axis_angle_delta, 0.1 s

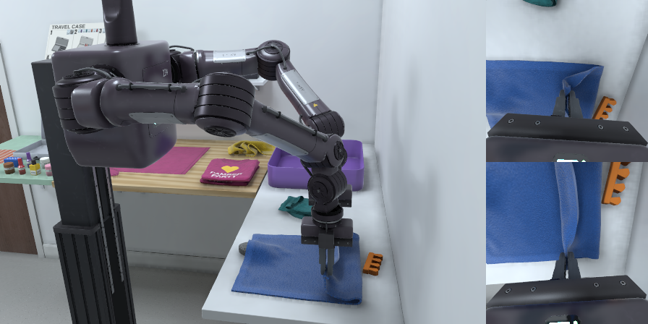R 540 -91 67, 1 0 -100, 100 -1 1, 4. L 542 114 66, 1 0 -100, 100 -1 1, 6. Base. Camera 560 -990 645, -21 92 -33, 98 21 -4

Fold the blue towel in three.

right position: -2.0 0.0 -2.7; rotation: 0.01 1.00 -0.05 0.7; gripper: 0.0
left position: -2.0 0.0 -2.7; rotation: -0.10 0.99 -0.07 0.7; gripper: 0.4
base: 0.0 0.0 0.0
